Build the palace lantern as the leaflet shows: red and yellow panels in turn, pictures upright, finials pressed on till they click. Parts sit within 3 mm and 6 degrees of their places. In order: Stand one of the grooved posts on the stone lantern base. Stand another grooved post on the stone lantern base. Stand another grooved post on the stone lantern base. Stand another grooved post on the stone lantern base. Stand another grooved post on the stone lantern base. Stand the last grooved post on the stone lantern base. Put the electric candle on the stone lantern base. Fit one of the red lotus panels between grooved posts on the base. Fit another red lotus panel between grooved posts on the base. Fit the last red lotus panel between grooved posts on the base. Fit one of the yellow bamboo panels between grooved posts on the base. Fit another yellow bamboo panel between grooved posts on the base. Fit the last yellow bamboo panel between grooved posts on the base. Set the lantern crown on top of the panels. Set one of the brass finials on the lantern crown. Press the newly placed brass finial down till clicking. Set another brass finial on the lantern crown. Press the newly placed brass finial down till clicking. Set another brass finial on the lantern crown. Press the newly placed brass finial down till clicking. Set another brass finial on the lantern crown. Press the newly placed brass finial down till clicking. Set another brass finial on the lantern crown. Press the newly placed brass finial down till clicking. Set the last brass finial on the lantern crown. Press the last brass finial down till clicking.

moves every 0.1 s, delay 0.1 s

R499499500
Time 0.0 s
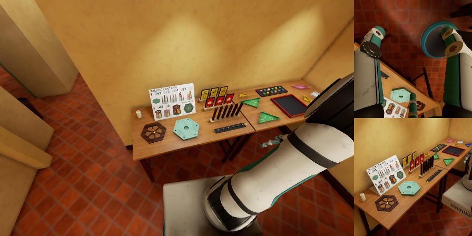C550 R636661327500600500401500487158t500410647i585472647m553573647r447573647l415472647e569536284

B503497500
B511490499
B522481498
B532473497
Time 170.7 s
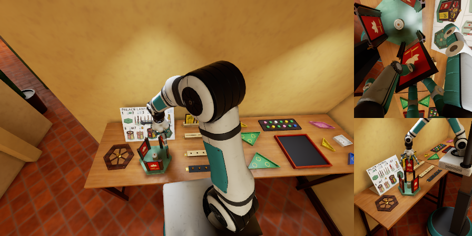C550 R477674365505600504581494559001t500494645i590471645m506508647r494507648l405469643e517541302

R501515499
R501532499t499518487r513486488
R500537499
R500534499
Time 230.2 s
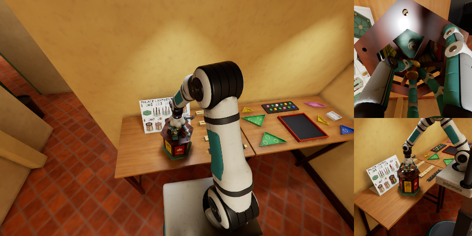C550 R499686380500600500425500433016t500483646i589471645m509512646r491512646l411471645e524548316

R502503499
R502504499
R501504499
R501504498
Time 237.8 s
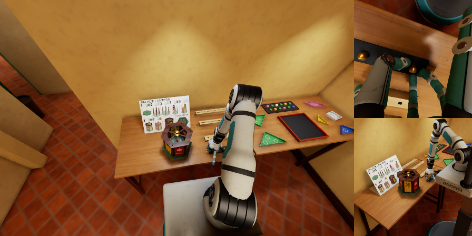C550 R571743371500600500411500545025t500480645i612464630m512517645r488516645l388464630e564583344

Rt500497502i501499498m501502502r498502502l499500499
Rt500499501m500501501r500500501
Rt500502501m499498501r502498501l499500499
Ri501500500m498496500r503496500
Rt500504500m497496500r503496500
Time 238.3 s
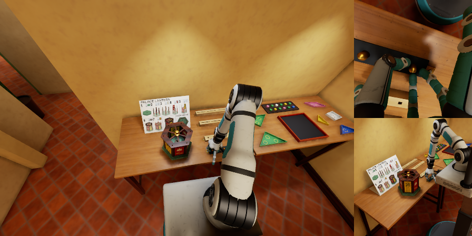C550 R571743371500600500411500545025t500479646i612463629m512517647r488516647l388464629e564583344

Rt500504500m497496500r503496500
Rt500504500m497496500r503496500
Rt500504501m497496500r503495500
Rt500499500m497496500r501499499
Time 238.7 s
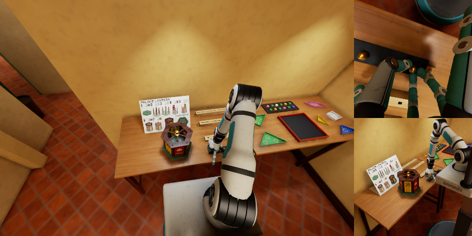C550 R571743371500600500411500545014t500484646i613463629m509512647r492512647l387464629e564583344

Rt500504498m497496498r503496497
Rt500514491i497501502m493490492r508489492l504501504
Rt500522486i494502505m489485488r512484488l506502505
Rt500517489i494502505m492489491r509487491l506502505
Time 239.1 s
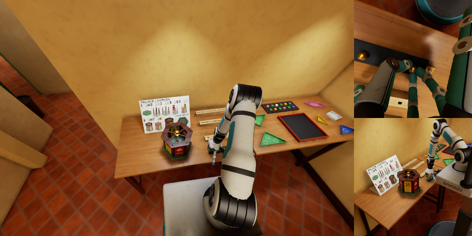C550 R571743371500600500411500545011t500485646i612464630m508510647r493510647l388464630e564583344

Rt500516490i494502505l506502505
Ri494502505l506502505
Ri494502505l506502505
Ri494502504m491488491l506502504
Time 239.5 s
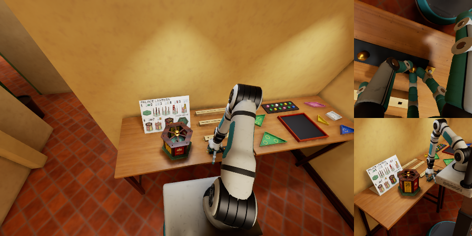C550 R571743371500600500411500545010t500486646i605466636m508510646r493510646l395466636e564583344

Rt500517490i494502504l506502504
Rt500517489i494502504r509486490
R500493499t500518489i494502504m490487490l505501503
R500485499
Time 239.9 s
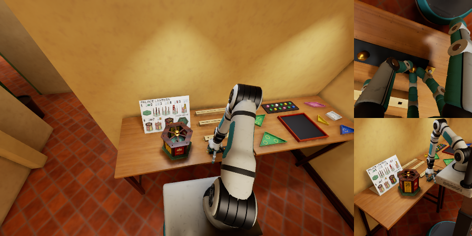C550 R571743371500600500411500545010t500486646i598468641m508510646r493510646l402468641e564583344

R496476499t500518488i498501501
R489470499t500519488m490486489r510485489l502501501
R479464500
R472461501t500520486i499500500m489485488r511484488
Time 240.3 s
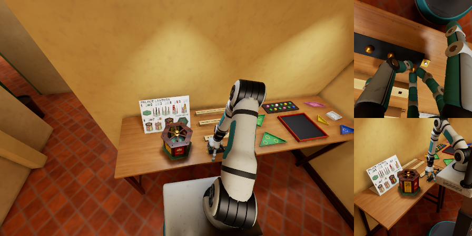C550 R569734371500600500411500545010t500486646i593470644m508510646r493510646l406469643e561574340

R468460502t500522485m488484487r511483487l502501501
R468460501i498501501r512482487
R468460501i497501501
R468460501m488483487l501500500
